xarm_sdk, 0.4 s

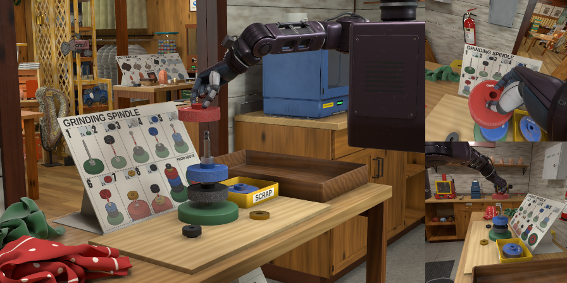R 545 -105 1157, 14 48 -86, 96 -27 0, 16, tips 12 20 104, 12 59 105, 6 37 53, -8 35 48, -18 35 43. Base. Camera -282 1151 1325, 53 -83 -17, -85 -53 -2
arm.set_servo_cartesian([544.9, -105.0, 1157.0, 180.0, -30.1, 74.4])
arm.set_gripper_position(167)
arm.move_thumb(12.4, 19.7, 104.4)
arm.move_index(12.4, 58.8, 105.1)
arm.move_middle(5.5, 37.5, 52.7)
arm.move_ring(-8.1, 35.3, 47.6)
arm.move_little(-18.2, 34.7, 43.3)
base.move(0.0, 0.0, 0.0)

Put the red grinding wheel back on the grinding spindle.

arm.set_servo_cartesian([541.6, -132.6, 1132.0, 180.0, -30.1, 73.8])
arm.set_gripper_position(8)
arm.move_thumb(17.4, 58.4, 86.4)
arm.move_index(19.3, 23.2, 87.5)
arm.move_middle(5.5, 36.7, 53.2)
arm.move_ring(-8.2, 34.7, 48.1)
arm.move_little(-17.9, 34.6, 43.9)
base.move(0.1, 0.1, 0.0)
